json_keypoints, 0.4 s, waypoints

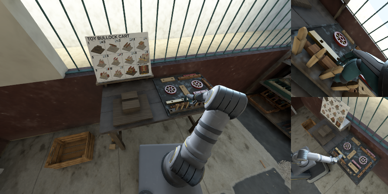R 492 -198 808, 0 0 -100, 98 21 0, 32, tips 12 17 104, 18 61 105, 3 61 105. Base. Camera 17 156 1448, 65 -2 -76, -3 -100 0
{"arm": {"points": [492.3, -198.4, 927.6, 467.2, -203.7, 807.6, 517.7, -193.1, 807.6], "thumb": [12.3, 17.2, 104.2], "index": [17.7, 61.3, 105.2], "middle": [3.5, 61.4, 105.1]}, "base": [0.0, 0.0, 0.000]}

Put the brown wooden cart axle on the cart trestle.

{"arm": {"points": [492.4, -198.4, 927.7, 472.1, -202.7, 807.7, 512.8, -194.1, 807.7], "thumb": [12.3, 20.0, 104.2], "index": [17.7, 54.7, 105.2], "middle": [3.5, 54.5, 105.2]}, "base": [0.0, 0.3, 0.000]}
